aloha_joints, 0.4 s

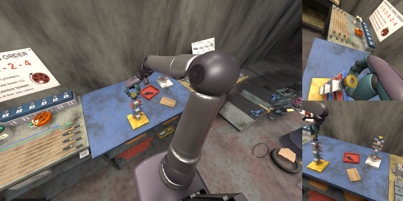R joints 35 21 37 96 27 59 -86, 505 71 1155, -1 0 -100, 30 95 0, 25, tips 15 26 124, 23 66 125, 6 67 125, -10 41 58, -21 40 53. Torso joints 755. Base. Head -19 48. Camera 16 127 1638, 63 -22 -75, -33 -94 0
[0.609, 0.366, 0.644, 1.678, 0.471, 1.024, -1.497, 0.26, 0.015, 0.026, 0.124, 0.023, 0.066, 0.125, 0.006, 0.067, 0.125, -0.010, 0.041, 0.058, -0.021, 0.040, 0.053, 0.755, 0.000, 0.000, 0.000, -0.340, 0.843]

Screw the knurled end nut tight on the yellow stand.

[0.431, 0.104, 0.496, 1.940, 0.329, 0.523, -0.598, 0.11, 0.017, 0.047, 0.118, 0.022, 0.056, 0.122, 0.006, 0.057, 0.121, -0.011, 0.042, 0.056, -0.021, 0.041, 0.051, 0.755, 0.000, 0.000, 0.000, -0.338, 0.843]
